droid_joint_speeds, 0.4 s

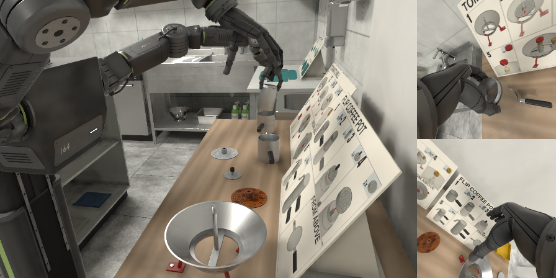R joints 128 15 -100 84 92 -81 68, 546 9 356, 0 0 -100, 100 0 0, 81, tips 13 -10 103, 18 89 104, 3 89 105, -11 90 102, -24 88 86. L joints -56 122 38 48 113 -62 12, 558 599 184, -18 -11 -98, -85 -49 21, 58, tips 13 -4 105, 20 -74 106, 5 -74 105, -9 -36 47, -18 -35 43. Torso joints 705. Base. Camera 606 -607 461, -23 90 -38, 97 22 -6

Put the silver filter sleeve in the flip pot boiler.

[0.00, 0.00, 0.00, 0.00, 0.00, 0.00, 0.00, 0.00, 0.000, 0.000, 0.000, 0.000, 0.000, 0.000, 0.000, 0.000, 0.000, 0.000, 0.000, 0.000, 0.000, 0.000, 0.000, -0.08, -0.01, 0.00, 0.00, 0.01, 0.09, 0.01, 0.47, 0.000, 0.000, 0.000, 0.000, 0.000, 0.000, 0.000, 0.000, 0.000, 0.000, 0.000, 0.000, 0.000, 0.000, 0.000, 0.000, 0.000, 0.000, 0.000]
